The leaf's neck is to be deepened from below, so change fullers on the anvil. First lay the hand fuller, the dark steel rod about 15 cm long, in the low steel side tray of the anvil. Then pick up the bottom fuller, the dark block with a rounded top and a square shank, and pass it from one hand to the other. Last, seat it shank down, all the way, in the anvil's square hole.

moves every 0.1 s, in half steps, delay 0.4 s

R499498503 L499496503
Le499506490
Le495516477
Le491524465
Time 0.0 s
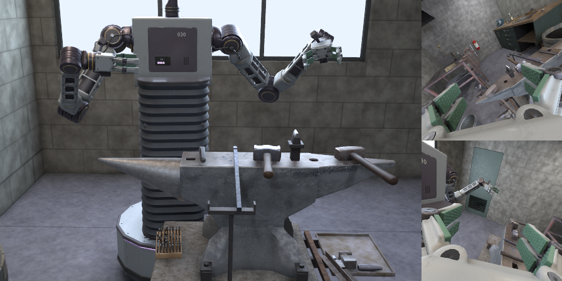C517 R437554656597507523523502403112e357611720 L610555684478528407407522528112e577603799

R496498501 Le492526461
Le492524461
Le492522461
Le491520459
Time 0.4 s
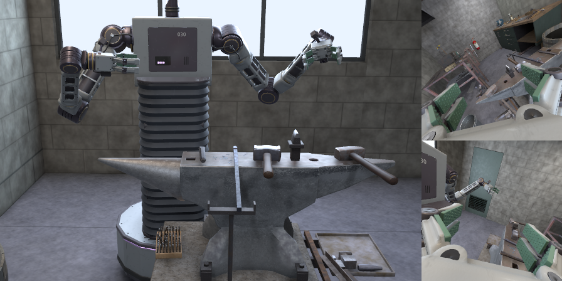C517 R437554656597507523523502403112e357611720 L610555684478528407407521528112e576606795

Le489520457
Le491518457
Le491518457
Le491516457
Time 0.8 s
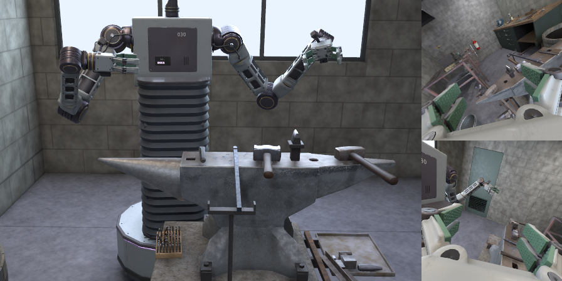C517 R437554656597507523523502403112e357611720 L610555684478528407407522528112e574611787

L496498501500500500460e489514457
L492500500501502497460e492508473
L486500496500504494460
L474504491500510485460
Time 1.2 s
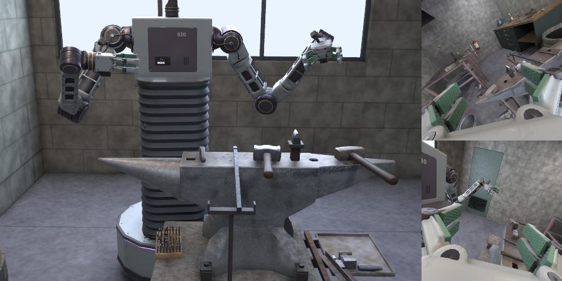C517 R437554656597507523523502403112e357611720 L610554684478528407407522528112e572615778

L462510485498514480475
L452514480498518473500
L444514476499520471500
L442516474499522469500
